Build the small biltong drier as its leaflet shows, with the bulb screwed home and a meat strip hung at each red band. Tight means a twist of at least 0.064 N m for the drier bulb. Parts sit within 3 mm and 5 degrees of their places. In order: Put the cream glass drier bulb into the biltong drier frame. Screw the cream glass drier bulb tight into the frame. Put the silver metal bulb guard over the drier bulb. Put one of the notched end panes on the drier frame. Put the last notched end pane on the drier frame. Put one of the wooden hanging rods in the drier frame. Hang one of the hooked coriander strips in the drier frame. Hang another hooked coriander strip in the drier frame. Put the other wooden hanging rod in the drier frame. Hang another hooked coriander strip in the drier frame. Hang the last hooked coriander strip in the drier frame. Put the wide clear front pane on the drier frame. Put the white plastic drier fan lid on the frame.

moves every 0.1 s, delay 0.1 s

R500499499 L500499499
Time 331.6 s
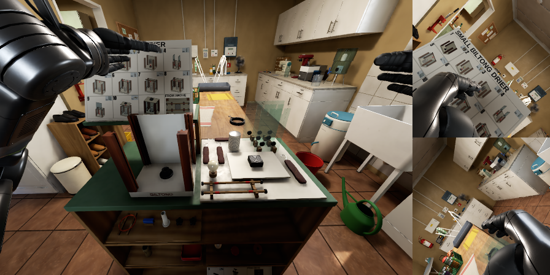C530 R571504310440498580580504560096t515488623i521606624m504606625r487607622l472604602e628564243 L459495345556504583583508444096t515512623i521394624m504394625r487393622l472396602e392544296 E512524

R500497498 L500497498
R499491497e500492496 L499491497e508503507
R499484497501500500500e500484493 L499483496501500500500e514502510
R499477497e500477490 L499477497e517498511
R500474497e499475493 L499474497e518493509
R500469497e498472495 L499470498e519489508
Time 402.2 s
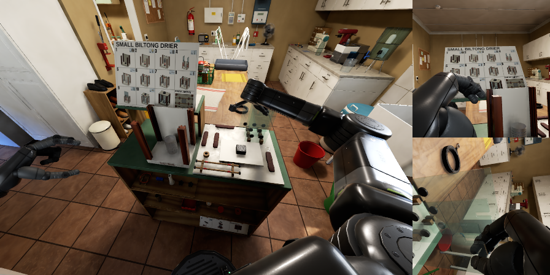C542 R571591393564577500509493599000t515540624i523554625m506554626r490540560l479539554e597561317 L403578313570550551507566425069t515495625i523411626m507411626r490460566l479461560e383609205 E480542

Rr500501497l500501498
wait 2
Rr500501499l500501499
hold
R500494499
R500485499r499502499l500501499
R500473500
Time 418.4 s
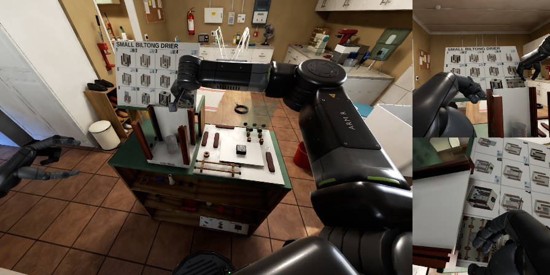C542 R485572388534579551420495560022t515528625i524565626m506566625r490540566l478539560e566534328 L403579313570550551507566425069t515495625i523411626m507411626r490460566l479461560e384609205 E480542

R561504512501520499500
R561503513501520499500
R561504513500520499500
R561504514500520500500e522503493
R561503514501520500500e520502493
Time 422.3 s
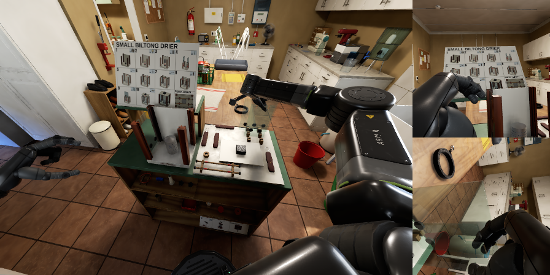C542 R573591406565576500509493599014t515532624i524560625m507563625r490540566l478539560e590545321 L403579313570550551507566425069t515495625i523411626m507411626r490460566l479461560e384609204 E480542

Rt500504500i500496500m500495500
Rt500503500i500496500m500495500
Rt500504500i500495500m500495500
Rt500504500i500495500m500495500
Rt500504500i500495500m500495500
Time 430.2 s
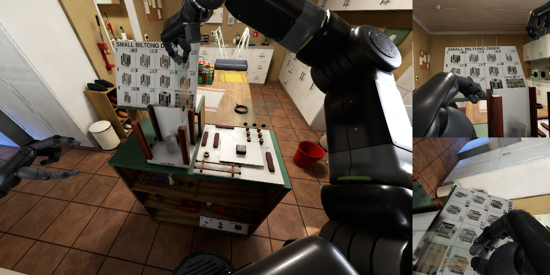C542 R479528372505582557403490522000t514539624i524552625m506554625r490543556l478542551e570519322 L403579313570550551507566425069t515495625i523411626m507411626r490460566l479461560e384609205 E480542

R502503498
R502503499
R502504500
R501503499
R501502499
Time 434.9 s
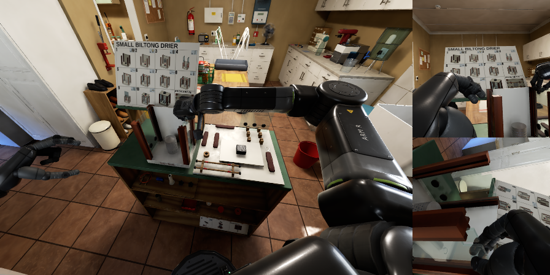C542 R479584370504578563403489521000t515539624i524552625m507554625r490543556l478542551e578544327 L403579313570550551507566425069t515495625i523411626m507411626r490460566l479461560e384609205 E480542

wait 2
Rt502511496i498493497m499496498
Rt501504499i499498499m500498499
Rt500499500i500501500m500501500
R502499499t500499500i500501500
Rt500498500i500502500m500502500
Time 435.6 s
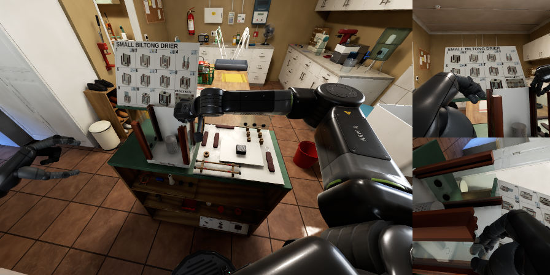C542 R479585370504578563403489520002t514537624i524554626m507556625r490543556l478542551e578545327 L403579313570550551507566425069t515495625i523411626m507411626r490460566l479461560e384609205 E480542

Rt500498500i500502500m500503500
Rt500495500i500507500m500506500r500499501l500499501
Rt501491500i500512500m500510500r500499502l500500503
Ri500510500r500498506l500499504
Rr500499504l501498506
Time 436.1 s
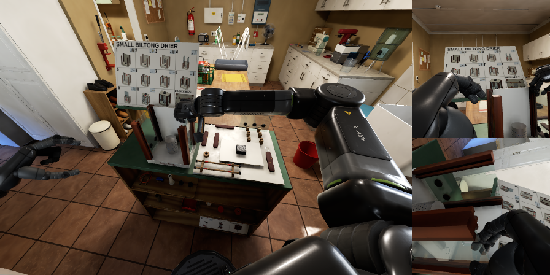C542 R479585370504578563403489520020t515529624i524564626m507565625r490542558l478542553e579546327 L403579313570550551507566425069t515495625i523411626m507411626r490460566l479461560e384609205 E480542

Rm499501500r500498506
Rr500499505l501499502
Rl500500502
hold
R501498499r500500501
R501490499l501500501
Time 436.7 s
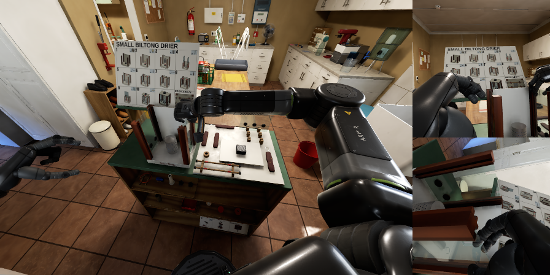C542 R479585370504578563403489520024t515527624i524566626m506566625r490540565l478540558e579546327 L403579313570550551507566425069t515495625i523411626m507411626r490460566l479461560e384609205 E480542

R501482499
R501477500l501499501
R501478500e499486498
R501484499
hold
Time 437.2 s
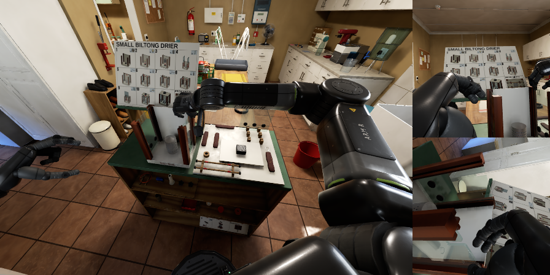C542 R479578370504578563403489520024t515527624i524566626m506566625r490540566l479539560e579541326 L403579313570550551507566425069t515495625i523411626m507411626r490460566l479461560e384609205 E480542

hold
hold
hold
Rt500496501i500506501m500496498
Rt499484502i497519502m499484486
Rt500471501i496530501m499479469
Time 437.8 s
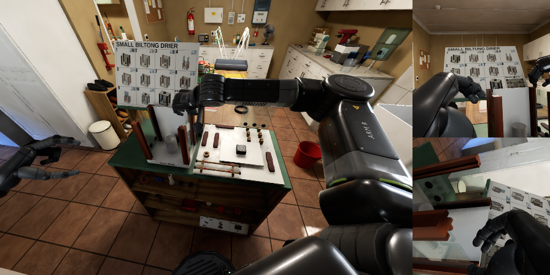C542 R479577370504578563403489520029t515523625i523573627m506560621r490540566l479539560e579540326 L403579313570550551507566425069t515495625i523411626m507411626r490460566l479461560e384609205 E480542

Rt500466498i493531497m500482460
Rt500475497i494521496m501494466
Rm501499481
Rt500495499m501500492
Ri499503499m500500497
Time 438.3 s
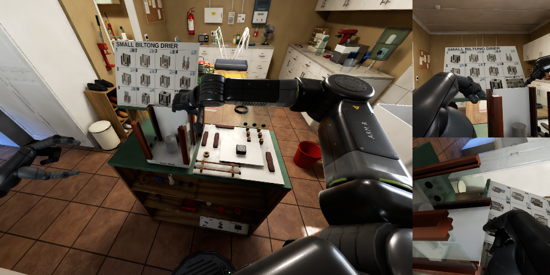C542 R479577370504578563403489520071t515488623i516604624m506544576r490540566l479539560e579540326 L403579313570550551507566425069t515495625i523411626m507411626r490460566l479461560e384609205 E480542

R502498499t500502501i499497501
R509491497499503504500t500508501i499491501m500500499
R517485494497506508500t500513501i500488501
R527487494494510514500t500512500i500488500
R534497495492513518500t500512500i500489500
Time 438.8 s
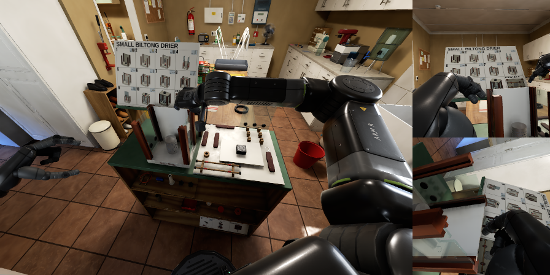C542 R483574368502579561405483525056t515498624i515594625m506544574r490540566l479539560e582540325 L403579313570550551507566425069t515495625i523411626m507411626r490460566l479461560e384609205 E480542

R537516499489516521500t500513500i500488500
R536531501487518523500t500514500i500488500
R533544501485519523500t500512500i500488500
R529550498486519522500t500510500i500488500
R527554493486520522500t500509500i500488500e523531480
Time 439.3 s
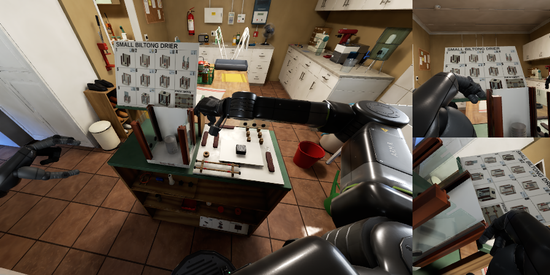C542 R499588367485589544430459558026t515518624i515574625m506543574r490540566l479539560e601556315 L403578313570550551507566425069t515495625i523411626m507411626r490460566l479461560e383609205 E480542

R525554488486521522500t500508500i500495500e520529480
R523551483487521522500t500509500i500495500e518526480
R521549478488522522500t500501500i500496499
R519543472489523522500t501505499i501489498m500500498r500500498l500501498
R519539466489523522500t500502500i500498500m500500501r500500501l500501500
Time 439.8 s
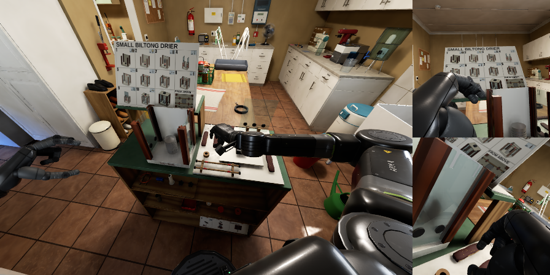C542 R509613358466588534471456585012t515526624i516563625m506543574r490540566l479539559e609569305 L403579313570550551507566425069t515495625i523411626m507411626r490460566l479461560e383609205 E480542

R517530460490523521500t500505499i500498499m499500500r500501500
R515525458491522520500t500499501i499504501m500500501r500500501l500500501
R511517463494518516500t500501500i500499500
R507512473496513511500t501507499i501493499m500500498r500500498l501500498
R503507485498507506500t500501500i500501500m500500501r501500500l501499500
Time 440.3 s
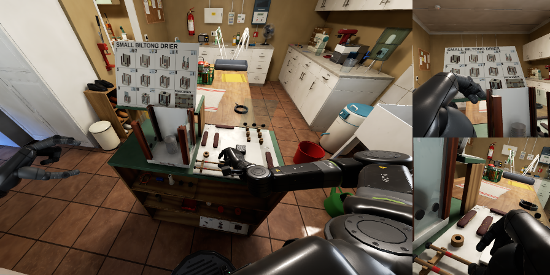C542 R515623342453580537511464593007t515530624i516561625m506543574r490540566l478540559e612578299 L402579313570550551507566425069t515495625i523411626m507411626r490460566l479461560e383609205 E480542

Rm500500501r500500501
Rm500500501r500500501
hold
R500499500t500499500
R498504501e497500504
R496513502499500499500
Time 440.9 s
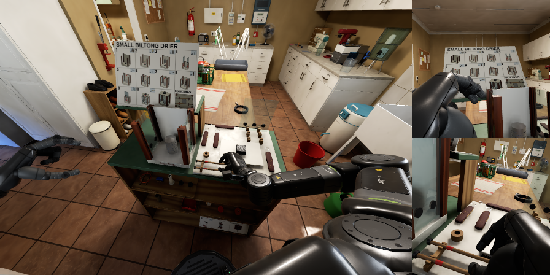C542 R515624340452579537514466593009t515530624i516564625m506544574r490540566l479539560e612579299 L403579313570550551507566425069t515495625i523411626m507411626r490460566l479461560e383609205 E480542

R494522504
R494524504
R496523503
R497520503
R498515502
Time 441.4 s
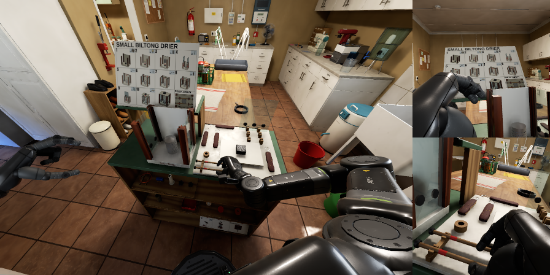C542 R513634341452580536514466593009t515529624i516564625m506544574r490540566l479539560e608584301 L403579313570550551507566425069t515495625i523411626m507411626r490460566l479461560e384609205 E480542

hold
hold
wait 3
R499500501
hold
hold
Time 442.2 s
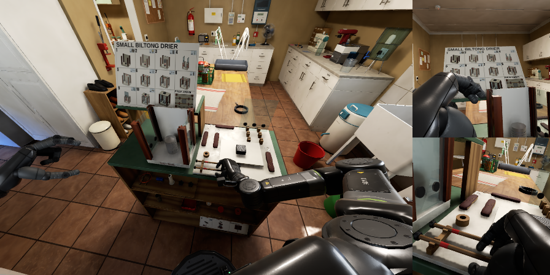C542 R512637342452580536514466593009t515530624i516564625m506544574r490540566l479539560e607586301 L403579313570550551507566425069t515495625i523411626m507411626r490460566l479461560e384609205 E480542

hold
Rt500502500i500499500
Rt500505500i500497500
hold
R500499500t500504500i500497500
Rt500504500i500497500
Rt500504500i500497500
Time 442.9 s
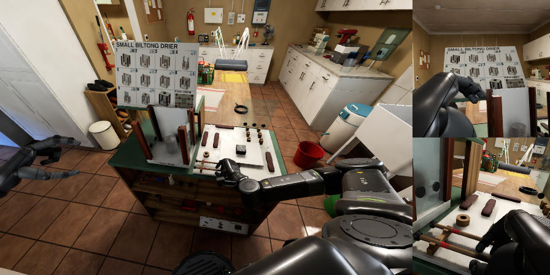C542 R512637342452580536514466593003t515534624i516561625m506543574r490540566l479539560e607586301 L403579313570550551507566425069t515495625i523411626m507411626r490460566l479461560e384609205 E480542

Ri500496500
Rt500504500
Rt500501500i500499500
Rt500505498i501496498m500500499r500500499l500501499
Rt501509497i502492497m500500497r500500497l500500498
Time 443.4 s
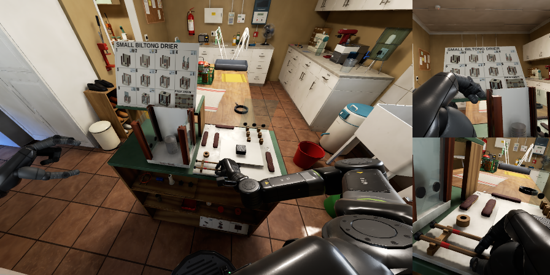C542 R512637342452580536514466593000t515537625i516558626m506543574r490540566l479539560e607586301 L403579313570550551507566425069t515495625i523411626m507411626r490460566l479461560e384609205 E480542

Rt501511496i502490496l501500497
Rm500500497r500500497l501500497
Ri501490497m500500497r500500497
Rm500500497r500500497l500500497
Rm500500497r500500497
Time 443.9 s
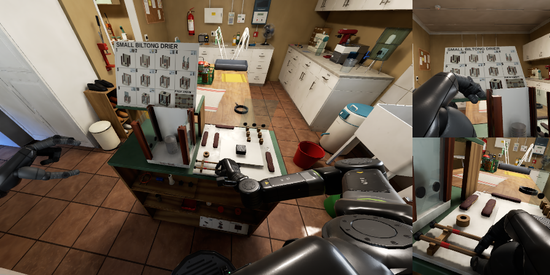C542 R512637342452580536514466593000t516539624i516557625m506544570r490540562l479539556e607586301 L403579313570550551507566425069t515495625i523411626m507411626r490460566l479461560e384609205 E480542

hold
Rm500500497r500501497l500501498
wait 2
Rm500500497r499501498l500501499
hold
R500498500
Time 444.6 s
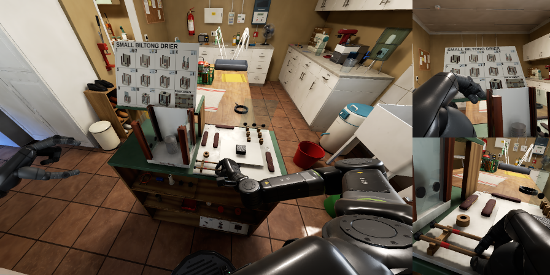C542 R512637342452580536514466593000t516539624i516557625m506544565r490541557l479541552e607586301 L403579313570550551507566425069t515495625i523411626m507411626r490460566l479461560e384609205 E480542

R500490500m500501499r500502499l500501499
R500481501
R501475502500500501500
R501474504501501502500e504488502
R503475513504504507500e504490501
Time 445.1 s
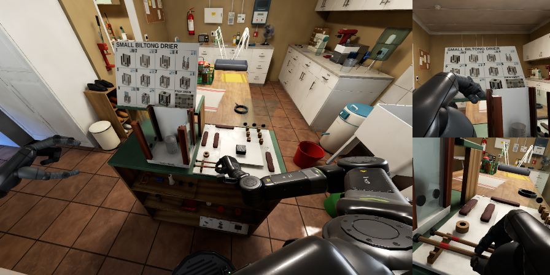C542 R512630342452580536514466593000t515539624i516557625m507545563r490543556l478542551e608582301 L403579313570550551507566425069t515495625i523411626m507411626r490460566l479461560e384609205 E480542

R505475524507508513500
R507472534510512519500
R507466538511514521500
R505461539510514521500
R503458538509513520500
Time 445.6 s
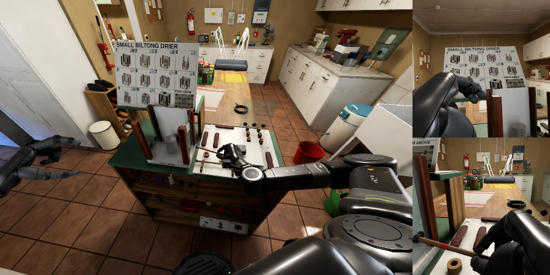C542 R514616356442560554538461584000t515539624i516557625m507545563r490543556l478542551e608582301 L403579313570550551507566425069t515495625i523411626m507411626r490460566l479461560e383609205 E480542

R499454534507510517500e490499511
R494451530505509514500e487496516
R488448525503506509500e484493520
R480447520500503505500e480492523
R472449514497499499500e475489526
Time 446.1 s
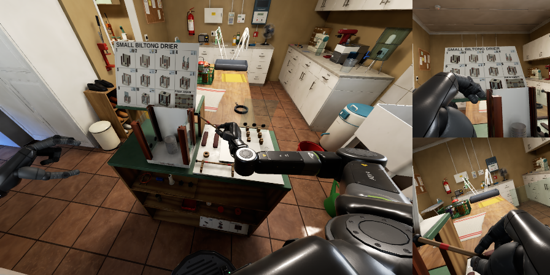C542 R511593371439541567558465574000t515539624i516557625m507545563r490543556l478542551e602580309 L403579313570550551507566425069t515495625i523411626m507411626r490460566l479461560e383609205 E480542

R465451510495496495500e469485529
R457458506493493490500
R451465504492491486500
R446472503492489484500
R443480503492489483500e448477528
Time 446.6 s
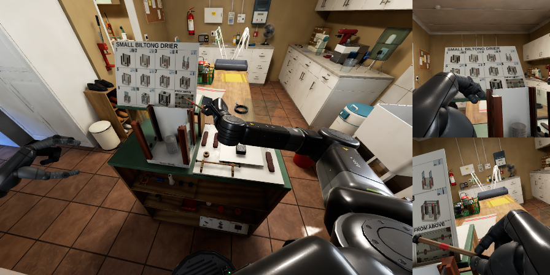C542 R492573375439556557546467582000t515539624i516557625m507545563r490543556l478542551e584572323 L403578313570550551507566425069t515495625i523411626m507411626r490460566l479461560e384609205 E480542

R441488505493489483500e446477524
R441495506494489483500e444479519
R443503508495490485500e445484514
R448510509496492487500
R461515509498494491500
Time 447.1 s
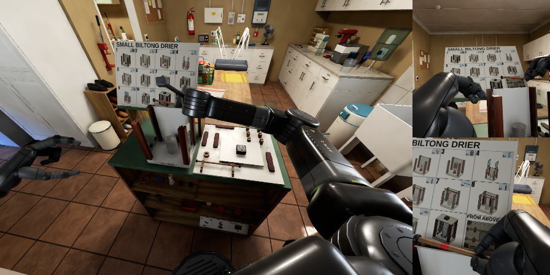C542 R465571378449576540522467592000t515539624i516557625m507545563r490543556l478542551e558563332 L403579313570550551507566425069t515495625i523411626m507411626r490460566l479461560e384609205 E480542

R476515506499496494500
R490511503
hold
R502500500
hold
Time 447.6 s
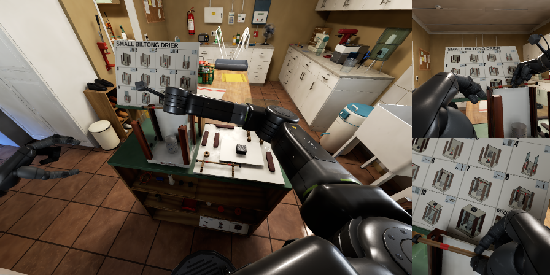C542 R456576380453581536515467593000t515539624i516557625m507545563r490543556l478542551e552564332 L403578312570550551507566425069t515495625i523411626m507411626r490460566l479461560e384609205 E480542

hold
hold
hold
hold
R503498499
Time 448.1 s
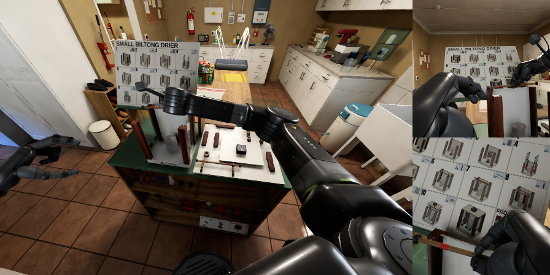C542 R456576380453581536515467593000t515539624i516557625m507545563r490543556l478542551e552564332 L403578313570550551507566425069t515495625i523411626m507411626r490460566l479461560e384609205 E480542

hold
hold
hold
R502503498500503501500t502509497
R502508497501505502500
R502513497
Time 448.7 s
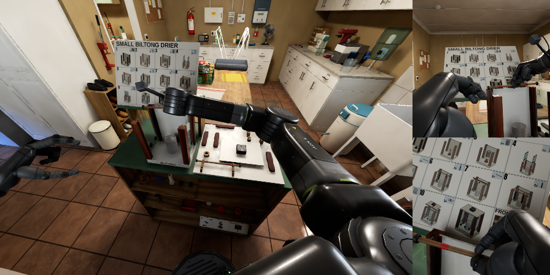C542 R456578379453580538518467593000t516539624i516557625m507545563r490543556l478542551e551565332 L403578313570550551507566425069t515495625i523411626m507411626r490460566l479461560e384609205 E480542

R502515498
R502515499
R502514499500500501500
R502512499e501504499
R502509499
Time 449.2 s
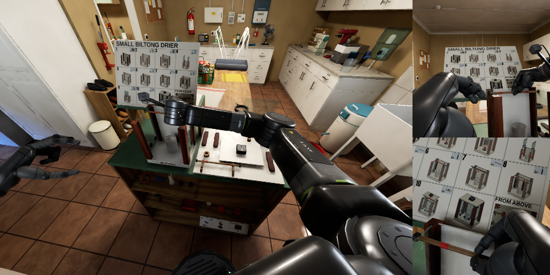C542 R456585379453579539520467592000t516539624i516557625m507545563r490543556l478542551e552569331 L403578313570550551507566425069t515495625i523411626m507411626r490460566l479461560e384609205 E480542

R501504500
hold
hold
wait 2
Lt500501500i499498500m499505498
Lt500507500i497492500m498523490
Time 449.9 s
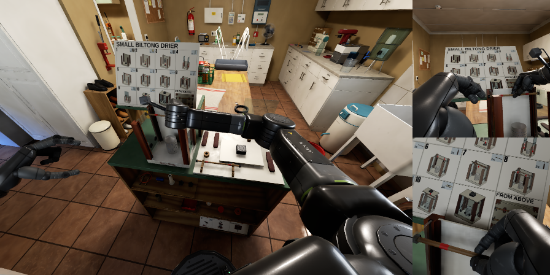C542 R456587379453579539520467592000t516539624i516557625m507545563r490543556l478542551e552570331 L403579313570550551507566425069t515495625i523411626m507412625r490460566l479461560e384609205 E480542

Lt500513499i494486499m498537472
Lt500515498i493487498m500537460
Li495491498m503522461
Lm502506479
Lm500502493
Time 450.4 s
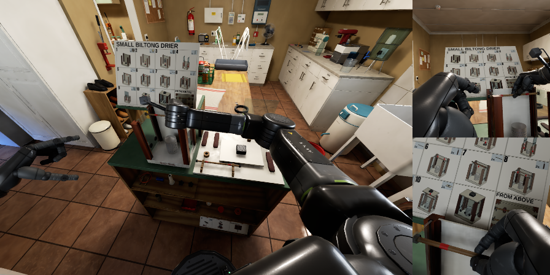C542 R456587379453579539520467592000t516539624i516557625m507545563r490543556l478542551e552570331 L403579313570550551507566425071t515511623i516395624m506456580r490460566l479461560e384609205 E480542

Lm500501496
hold
Rt501504499i501495499 Lm500500497
Rt500499500i500501500
hold
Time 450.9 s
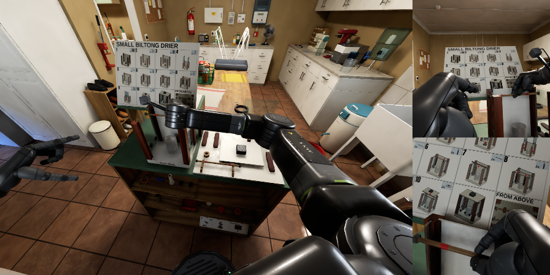C542 R456586379453579539520467592000t516538624i516558626m507545563r490543556l478542551e552570331 L403579313570550551507566425072t515512623i516394624m506456574r490460566l479461560e384609205 E480542

Rt500498500i500502500
Rt500498500i499502500
Rt500497500i499503500
Rt500494500i499504500m500501503r500499502l500499501
Rm500500505r500498506l501498505
Rm500497506r500499505l500498504
Ri500501500m500499506r500499503l501498504
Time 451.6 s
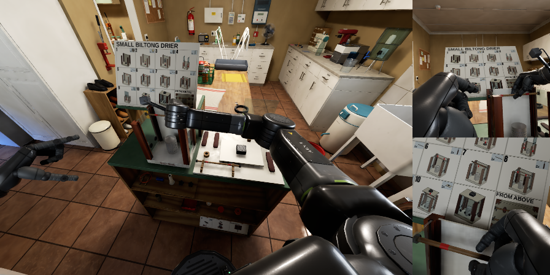C542 R456587379453579539520467592007t516532624i515563626m507545566r490542558l478541552e552570331 L403579313570550551507566425072t515512623i516394624m506456574r490460566l479461560e384609205 E480542

Rm500501504r500498504l500499504
Rm500501504l501500504
R502492499
R502481499r500500502
R502468499m499500501l500500501
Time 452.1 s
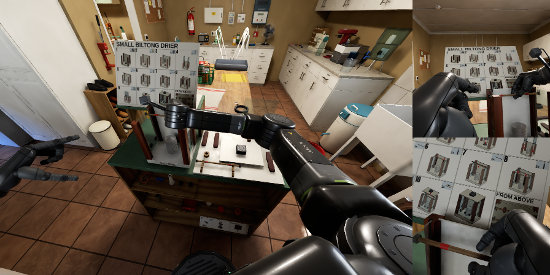C542 R456585379453579539520467592008t516531624i515564626m507544573r490539564l479539559e552568331 L403579313570550551507566425072t515512623i516394624m506456574r490460566l479461560e384609205 E480542

R503461499500500499500r500501501
R511459499500496496500m500500501r500501501e508473503
R524462499500490491500e525473501
R540471500500484486500e542476498
R552482499500478483500e554484493
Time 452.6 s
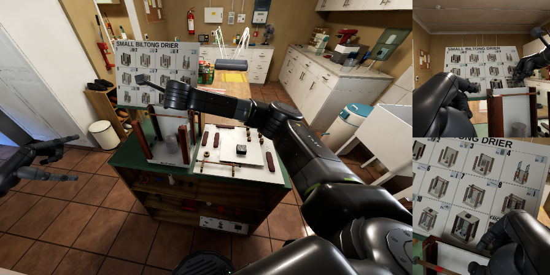C542 R462569379456583535510466593008t516531624i515564626m506544574r490540566l479539560e560558332 L403579313570550551507566425072t515512623i516394624m506456574r490460566l479461560e384609205 E480542

R558497499500475482500e562490487 Le500500500
R558508498500474482500e560496483
R555518499501475483500e555500480
R552529501501475483500e550504478
R547535502502474484500
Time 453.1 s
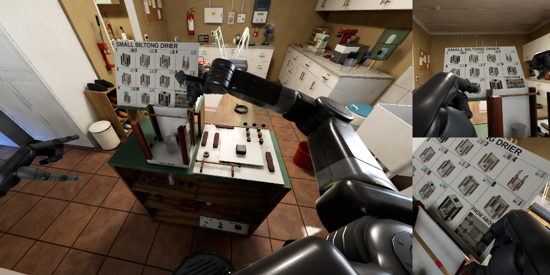C542 R485569378469592522468468589008t516531624i515564626m507544574r490540566l479539560e581555326 L403578313570550551507566425072t515512623i516394624m506456574r490460566l479461560e383609205 E480542

R543540504502474484500
R537547506503474485500
R531549509504474485500
R522552512505474485500
R514555515505475485500
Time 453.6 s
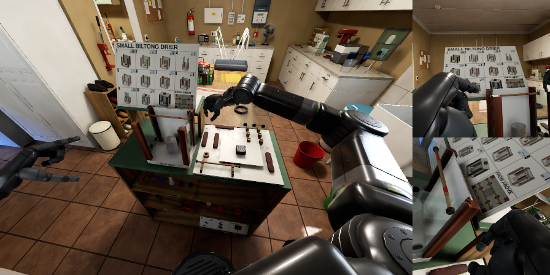C542 R504590381485597517428478566008t516531624i515564626m507544574r490540566l479539560e596560318 L402580313570550551507566425072t515512623i516394624m506456574r490460566l479461560e384609205 E480542

R502554518506475487500
R493553521507476487500
R483550523508478488500
R475545524509481490500e459517518
R475536520508485492500e462513515
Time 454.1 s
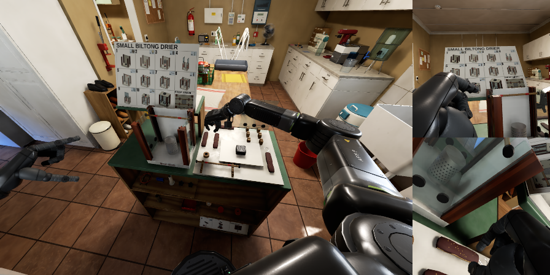C542 R504618391500597524404493528008t516531624i515564626m507544574r490540566l479539560e583570324 L403579313570550551507566425072t515512623i516394624m506456574r490460566l479461560e384609204 E480542

R480527514506490495500
R488515508504495497500
R495507502502498499500
R500501500
hold
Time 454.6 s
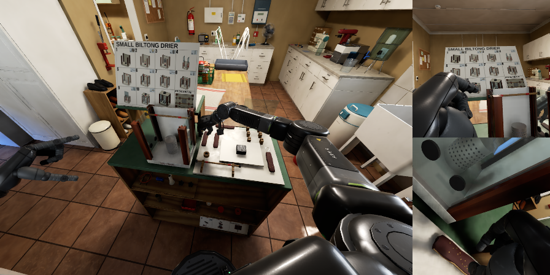C542 R497628397503595531401498516008t516531624i515564626m507544574r490540566l479539560e575573326 L403579312570550551507566425072t515512623i516394624m506456574r490460566l479461560e384609204 E480542

hold
hold
hold
hold
hold
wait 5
